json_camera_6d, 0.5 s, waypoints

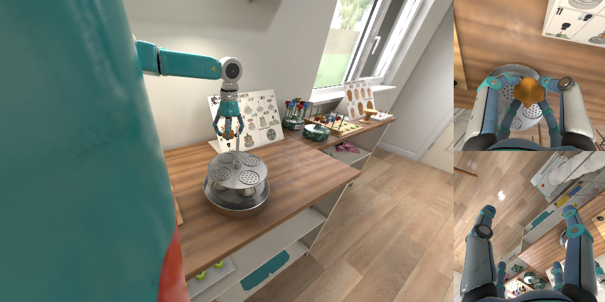R 328 -73 -28, 0 85 53, -50 -46 73, 126, tips 0 -73 123, 72 0 123, 0 72 123, -72 0 123. L 6 -66 574, -1 85 53, 12 -53 84, 43, tips 0 28 123, 30 0 123, 0 -29 123, -28 0 123. Base. Head 60 32. Camera 428, 0 -85 -53
{"right": {"position": [0.328, -0.073, -0.028], "rotation": [-0.866, 0.263, -0.425, -0.500, -0.458, 0.735], "gripper": 0.126, "thumb": [0.000, -0.073, 0.123], "index": [0.072, 0.000, 0.123], "middle": [0.000, 0.072, 0.123], "ring": [-0.072, 0.000, 0.123]}, "left": {"position": [0.006, -0.066, 0.574], "rotation": [-0.993, -0.067, 0.096, 0.117, -0.530, 0.840], "gripper": 0.043, "thumb": [0.000, 0.028, 0.123], "index": [0.030, 0.000, 0.123], "middle": [0.000, -0.029, 0.123], "ring": [-0.028, 0.000, 0.123]}, "base": [0.000, 0.000, 0.000], "head": [1.048, 0.557]}

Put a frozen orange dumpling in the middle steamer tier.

{"right": {"position": [0.329, -0.073, -0.028], "rotation": [-0.866, 0.262, -0.426, -0.500, -0.459, 0.735], "gripper": 0.126, "thumb": [0.000, -0.073, 0.123], "index": [0.072, 0.000, 0.123], "middle": [0.000, 0.072, 0.123], "ring": [-0.072, 0.000, 0.123]}, "left": {"position": [0.091, -0.027, 0.517], "rotation": [-0.964, -0.143, 0.226, 0.267, -0.514, 0.815], "gripper": 0.029, "thumb": [0.000, 0.026, 0.123], "index": [0.027, 0.000, 0.122], "middle": [0.000, -0.026, 0.122], "ring": [-0.026, 0.000, 0.123]}, "base": [0.000, 0.000, 0.000], "head": [1.046, 0.558]}
